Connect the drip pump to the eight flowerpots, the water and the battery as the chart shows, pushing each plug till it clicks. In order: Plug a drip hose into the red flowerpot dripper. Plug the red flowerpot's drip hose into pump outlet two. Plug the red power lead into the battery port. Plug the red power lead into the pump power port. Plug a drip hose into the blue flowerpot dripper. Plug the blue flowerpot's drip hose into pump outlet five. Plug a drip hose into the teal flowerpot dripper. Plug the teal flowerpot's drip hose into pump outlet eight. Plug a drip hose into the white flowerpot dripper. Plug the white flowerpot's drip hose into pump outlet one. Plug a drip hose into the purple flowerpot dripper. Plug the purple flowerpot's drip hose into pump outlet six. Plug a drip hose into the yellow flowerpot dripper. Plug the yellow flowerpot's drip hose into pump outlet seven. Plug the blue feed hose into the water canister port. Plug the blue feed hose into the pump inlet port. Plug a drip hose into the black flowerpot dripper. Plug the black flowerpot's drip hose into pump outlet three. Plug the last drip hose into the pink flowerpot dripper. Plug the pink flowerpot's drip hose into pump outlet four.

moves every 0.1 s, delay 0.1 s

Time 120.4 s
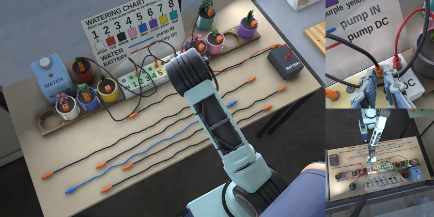C566 R512779431482570569597500525014e513654339

hold
R501496496
R503487490
R506477479e508474486
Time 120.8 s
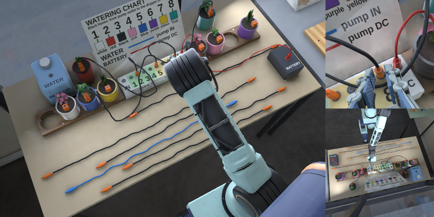C566 R512777431482570570597500525021e513654338

R509471464e510465477
R508468456495504500503e510457465
R504468453487511498500
R497472456479518497500
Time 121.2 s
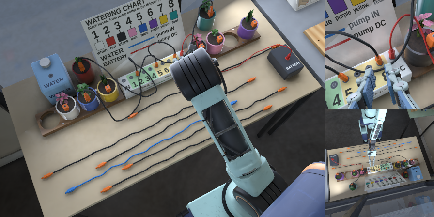C566 R515765417483571568597501523021e516639328

R491478459474523498500
R486482462471525500500
R483485462469525502500e519492502
R480487462469526505500
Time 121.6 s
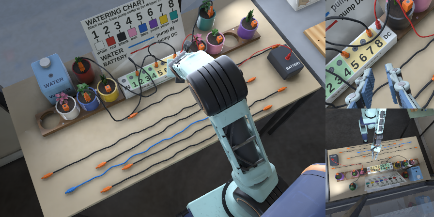C566 R512755400502591542600502492024e525625315

R476491462470526509500
R474496465471526512500
R471503469472526515500
R468512476474526517500
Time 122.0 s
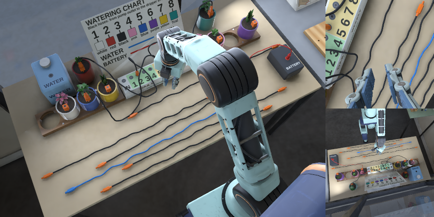C566 R503751384498600499589501454024e529626320

R466520485476526519500
R466528492478526522500e516531543
R468534495480526525500e522535544
R470539493484524523500
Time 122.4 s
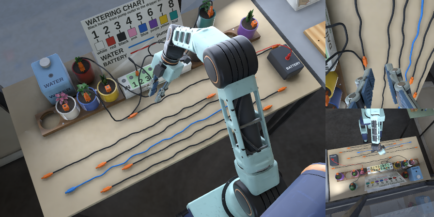C566 R489759376466590472565501424024e534636336

R470544491490518518500
R473543490495511511500
R480533491498505505500
R488520495
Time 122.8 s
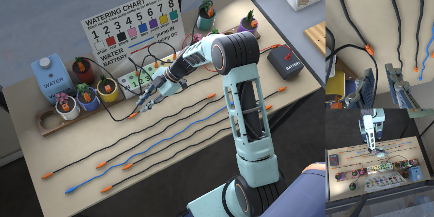C566 R476777373437572470543500410024e541653351

R494509498
hold
R500500500
hold
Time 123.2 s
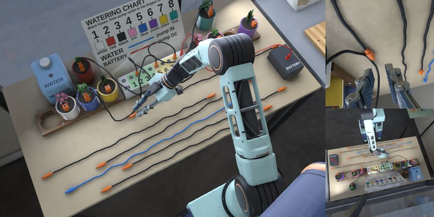C566 R473782371436571471542501409024e540657353

R504505504500499500493
R510514514500497500500
R514522520500496500500
R514525519500496500500
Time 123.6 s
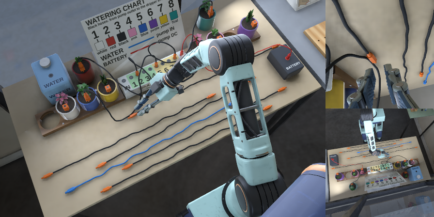C566 R475785374436571470543501410017e541660355

R511521514500496500500
R506515509500497500500
R502509504
R500505501
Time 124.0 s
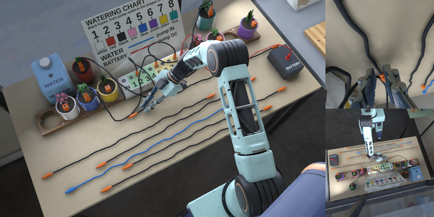C566 R480794380438571466549500413017e541671359

hold
R500501500
hold
R500501500500500500492
R500501500500500500492
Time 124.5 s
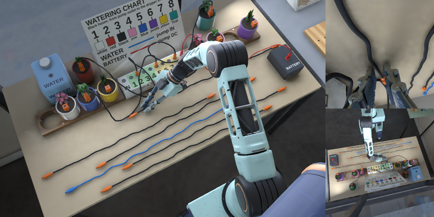C566 R480795381438571466549500413017e541672360

R500501500500500500492
R500501500500500500490
hold
hold
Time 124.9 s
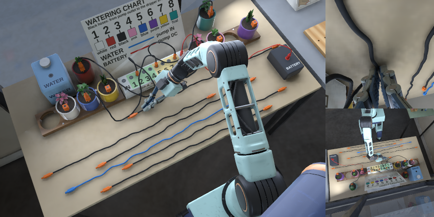C566 R480795381438570466549500413005e541672360

hold
hold
R501500499e496498498
R502498496e497495498
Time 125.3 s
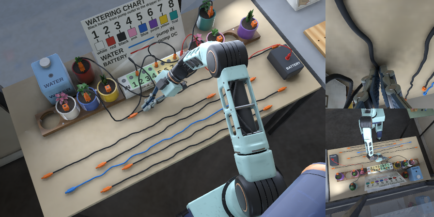C566 R480795381438570466549501413004e541672360

R504497490
R507497485
R508499482
R507500484
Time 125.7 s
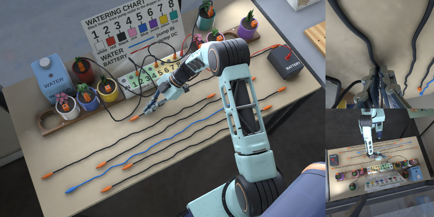C566 R482794376438571466549501413004e542669359

R504502489
R502502494
R501501498500499500520
hold
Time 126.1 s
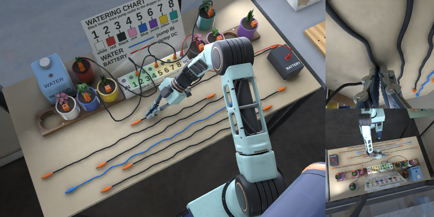C566 R484795371438571466549501413005e544667358

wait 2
R500501500
hold
R499499500
R499494499
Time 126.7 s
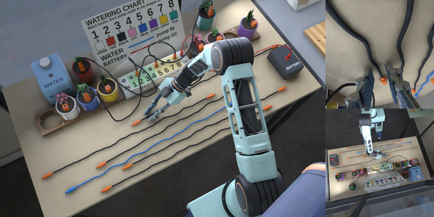C566 R484795372438571465549501413024e544667359

R496486497
R491478494
R487476492
R487478491
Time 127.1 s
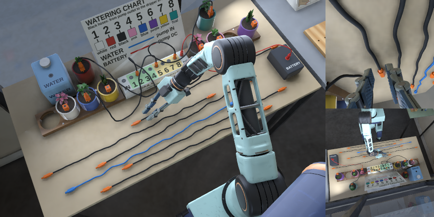C566 R482789370438571466549501413024e543662356

R491485493
R495493497
hold
R500500500
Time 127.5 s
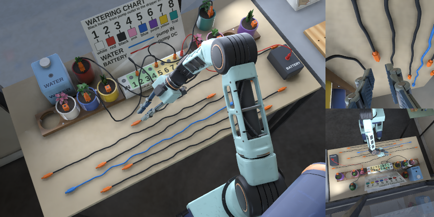C566 R478782367438571466549501413024e542656353

hold
R497503499
R492511498e492508502
R488518496500501500500
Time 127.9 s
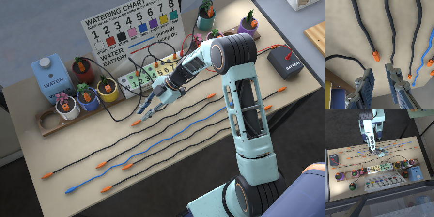C566 R477783367438571465550501413024e541657353

R487522494
R490520495
R496516498
R499512499
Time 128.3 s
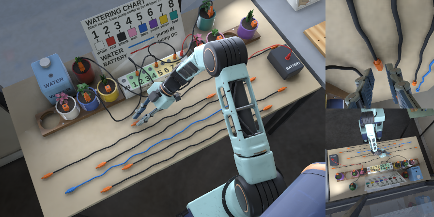C566 R472792365438570466549501413024e538664356

R500508500
R500504500
hold
R500502501500500499490
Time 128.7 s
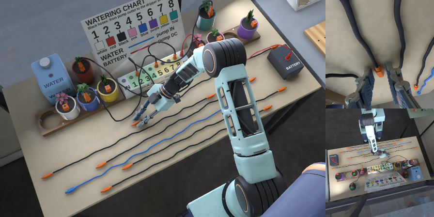C566 R472795365438570466549501413024e538667357

R500502500500500499490
R500502500500500500490
R501501499500500500491
R501501500500500500493
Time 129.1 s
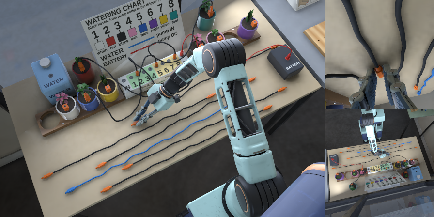C566 R472795365438570466549501413015e538667357

R501501500500500500493
R500501500500500500493
hold
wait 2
R497491497
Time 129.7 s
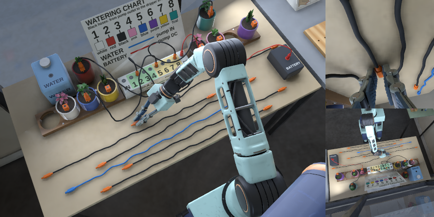C566 R472795365438570466549501413014e538667357

R493478493501499498500
R486464488504492493500
R480457484508483488500
R476459483513474483500e445458446
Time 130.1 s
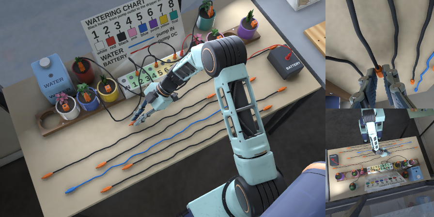C566 R469786362442574465553501415014e534658352

R474464482518469481500e442467439
R471468481522468482500e448474437
R469470480524468484500
R469473478526468487500
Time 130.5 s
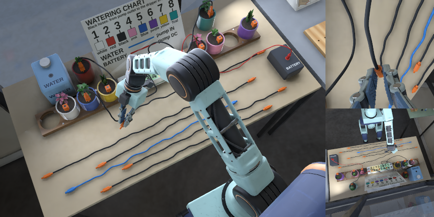C566 R458770354478593470583501444014e512643328

R469477477528467490500
R468480476529467494500
R467482476529468497500
R468483479529468501500
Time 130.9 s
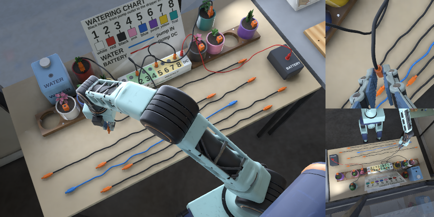C566 R444760344499600504599501490014e500635301

R468484483529467505500e498491436
R470484492528468508500
R471485503526469511500
R477491522522471513500
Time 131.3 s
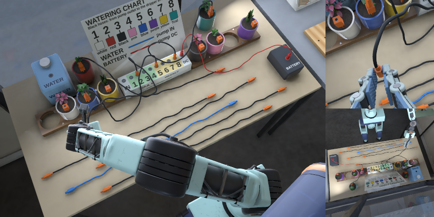C566 R430753337482589542593501538014e499631275

R483498539518475513500
R481505548511484509500
R476510547
R477513537
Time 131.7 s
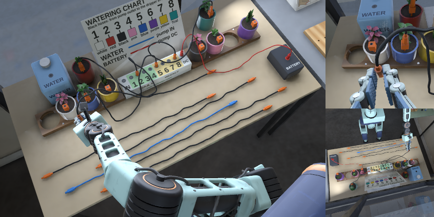C566 R421752351452572551574501568014e491640264

R482511525
R491505512
R498502504
hold
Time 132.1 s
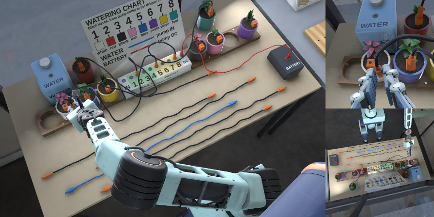C566 R414756362452571551573501568014e486646275

hold
hold
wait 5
R497500500
R485503500501500500500
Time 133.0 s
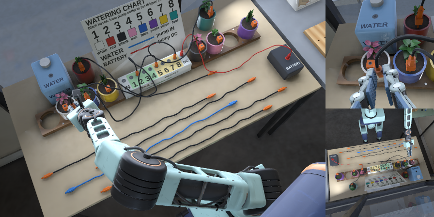C566 R414756363452571551573501568014e486646275

R474506501
R475505507
R483502512
R491501510
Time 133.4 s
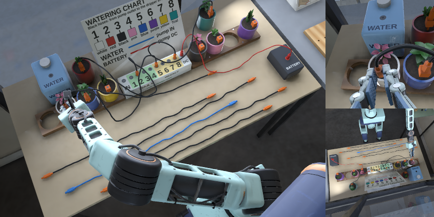C566 R405758364452571552574500568014e483650279

R496501504
R498501501
R499502500
R500504500
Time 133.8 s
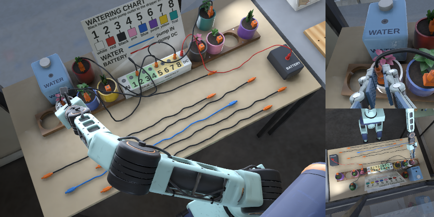C566 R402758367452570552573500568014e483652282

R500505500
R500507500
R500509500
R500511499
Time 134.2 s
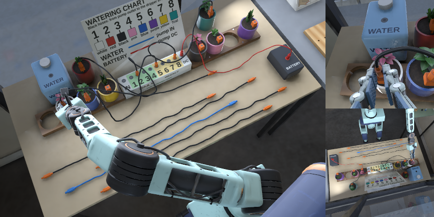C566 R402760367451570552574501568014e482653282

R500512499
R501513499
R501515499
hold
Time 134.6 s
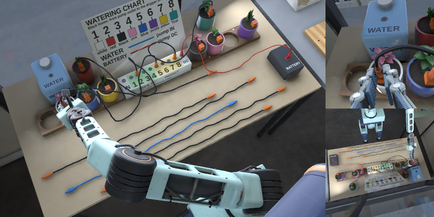C566 R403761367450569553573501568014e480656279

hold
hold
hold
R500504500
R500499500
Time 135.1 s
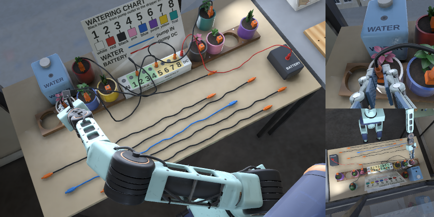C566 R403763367450569553573501568014e479657279

R500498500
R500498500
hold
R500498500
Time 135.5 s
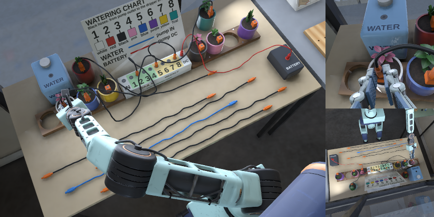C566 R402762367452570552573500568014e481655281

R500498500500500500510
R500498500500500500507
hold
hold
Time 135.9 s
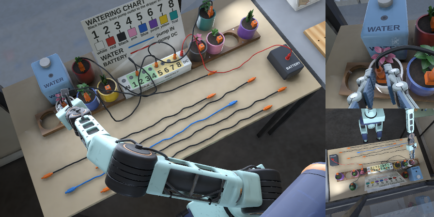C566 R402762367452570552573500568024e481654282

R500499500
R503487497
R507473494
R513460486
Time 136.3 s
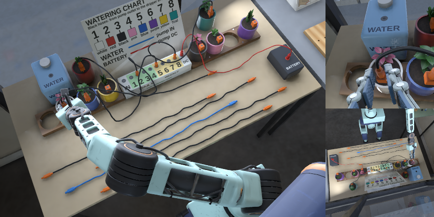C566 R403760366452570552574500568021e482652282

R521458478500500500503
R535474471
R548494469
R556501481500503500500e515489460
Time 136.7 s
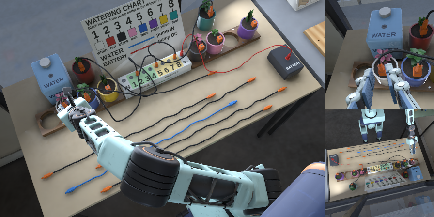C566 R413744358451570552573501568024e492638273

R560499496500507500500e515490471
R559500505499519499500
R552502507499532499500
R541504507499541498500
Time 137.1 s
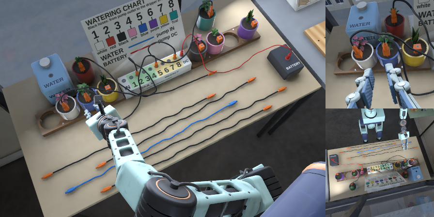C566 R437744353458570557581502558024e498634258

R534504508498544498500
R531504509496546499500
R531505510495546500500
R530505510494545500500e476521525
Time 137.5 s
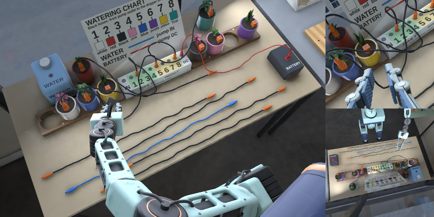C566 R454746357500573568600501498024e494640253

R530505512494545501500
R531505514493545503500
R532505516493544505500
R533504517494544507500e491513552
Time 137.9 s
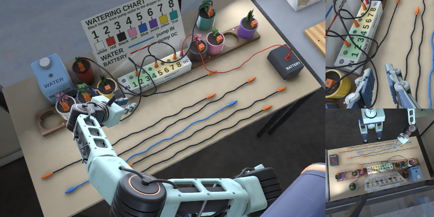C566 R467748362539580547577500436024e485649267

R532505518495544509500e496511552
R534505519496544511500e502506553
R534505520497542512500e509501549
R534505520499542513500
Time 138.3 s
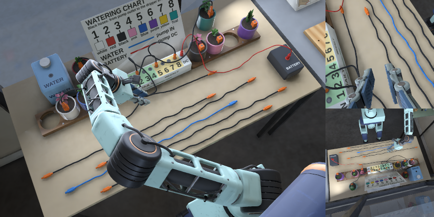C566 R481749370547588510521500402024e483653289

R533506519502542513500
R534506519505543514500
R533506518507541514500e518488523
R533506518510541513500e516488515
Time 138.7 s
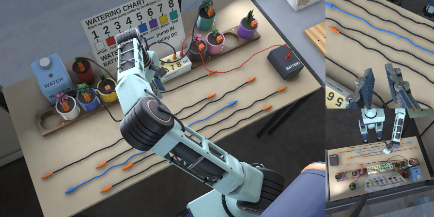C566 R496752378527596488457500410024e490650307

R531506518512541512500e515486509
R529506517514540510500e511487502
R529507518517541508500e507489495
R526508516518540505500e500494489
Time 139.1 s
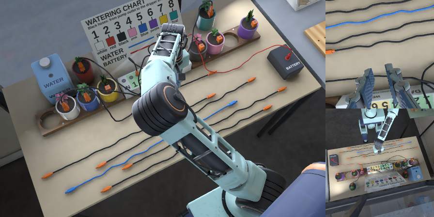C566 R510755386502600496412500453024e497645311

R526509516520540503500e492499484
R524509516521539499500e482510480
R522510515521539496500e472524477
R520512516521539493500e459546473
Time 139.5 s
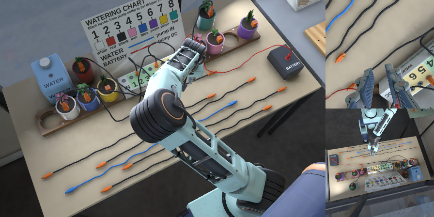C566 R522759393503597524401500512024e494645306

R518514517520537490500e452571473
R516515518518534488500e456590477
R516517518515531486500e468599485
R521523520512527487500
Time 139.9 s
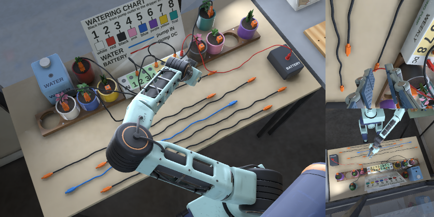C566 R531765400534585541423500564024e476672296

R528532523509521489500e500581518
R529536521506514492500e508564523
R521532515
R512521508501501500500
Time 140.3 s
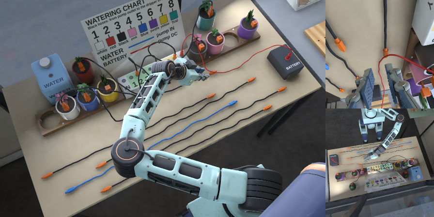C566 R542777409561571536448501586024e474707302

R505509503
hold
hold
hold
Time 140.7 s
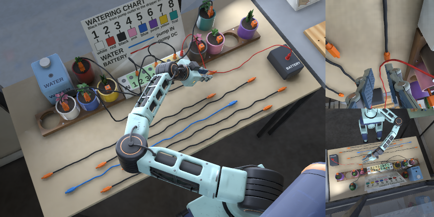C566 R545783411561571535449501586024e476711305

hold
R491508501500502500500
R482516503500505500500
R481521506500506500500
